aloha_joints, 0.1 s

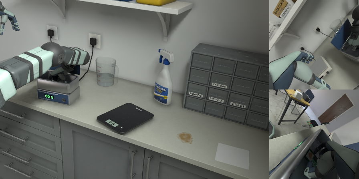R joints 102 4 8 40 -53 -55 -51, 599 -69 67, 1 0 -100, -9 100 0, 19, tips 14 17 91, 14 59 91, 5 38 52, -8 36 47. L joints 153 20 48 92 57 -23 -20, 544 140 325, 0 0 -100, -100 0 0, 81, tips 13 10 103, 18 -89 104, 3 -89 105, -11 -90 102. Torso joints 756. Camera -422 -854 669, 84 32 -43, 38 -92 6
[2.676, 0.343, 0.837, 1.610, 0.987, -0.409, -0.344, 1.00, 0.013, 0.010, 0.103, 0.018, -0.089, 0.104, 0.003, -0.089, 0.105, -0.011, -0.090, 0.102, 1.788, 0.066, 0.145, 0.692, -0.932, -0.952, -0.881, 0.23, 0.014, 0.017, 0.091, 0.014, 0.059, 0.091, 0.005, 0.038, 0.052, -0.008, 0.036, 0.047, 0.756]

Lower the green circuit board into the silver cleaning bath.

[2.676, 0.341, 0.837, 1.607, 0.987, -0.410, -0.345, 1.00, 0.013, 0.010, 0.103, 0.018, -0.089, 0.104, 0.003, -0.089, 0.105, -0.011, -0.090, 0.102, 1.780, 0.066, 0.146, 0.689, -0.929, -0.953, -0.884, 0.26, 0.014, 0.015, 0.091, 0.014, 0.060, 0.091, 0.005, 0.038, 0.052, -0.008, 0.036, 0.047, 0.756]
